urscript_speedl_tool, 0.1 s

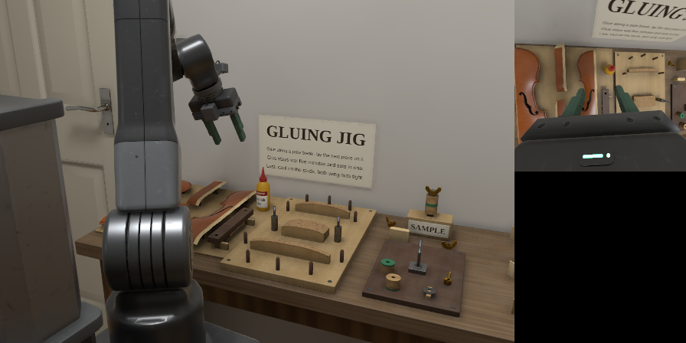R -72 300 1175, 31 91 28, 91 -20 -35, 58. Base. Camera 507, 0 31 95, 100 1 0

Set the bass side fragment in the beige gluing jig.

speedl(in_tool([-0.034, -0.015, 0.078, 0.00, 0.00, 0.00]), a=5)
rq_move(122)
set_base([0.000, 0.000, 0.00])
